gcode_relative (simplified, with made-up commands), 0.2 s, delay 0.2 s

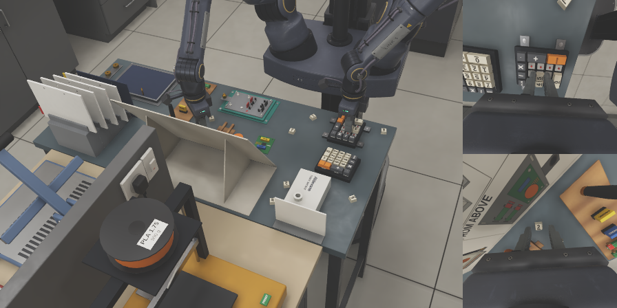R 486 -305 36, 0 0 -100, -68 -74 0, 36. L 347 136 40, 0 0 -100, -100 6 0, 17. Camera 1436 345 1106, -59 -35 -73, -40 91 -11

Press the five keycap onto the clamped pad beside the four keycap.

T2 G91 G1 X-0.3 Y-0.1 Z0.1 A0.0 B0.0 C0.0 S32.1
